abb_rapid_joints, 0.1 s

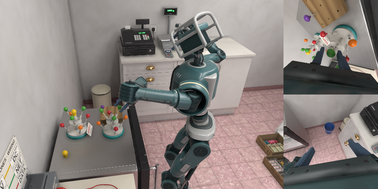R joints 100 134 -59 114 -73 87 -33, 202 -577 348, 66 -9 -75, 18 -94 27, 110. L joints 104 21 -111 119 -121 96 -16, 460 109 155, 60 33 -73, -76 50 -41, 42. Torso joints 448. Base. Camera 110 1180 943, 16 -84 -53, -98 -20 1
T_ROB_R: MoveAbsJ [100.2,133.8,-59.0,114.0,-73.0,86.7,-32.6], vmax, fine, tool0;
T_ROB_R: g_MoveTo 110.0;
T_ROB_L: MoveAbsJ [104.3,21.1,-111.2,119.3,-120.9,95.8,-15.5], vmax, fine, tool0;
T_ROB_L: g_MoveTo 41.6;
Set_torso [447.9];
Set_base [0.0,0.0,0.0];

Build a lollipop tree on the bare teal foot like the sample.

T_ROB_L: MoveAbsJ [106.7,21.7,-108.3,121.4,-117.2,97.6,-16.3], vmax, fine, tool0;
T_ROB_L: g_MoveTo 45.6;
Set_base [-0.2,0.1,0.0];
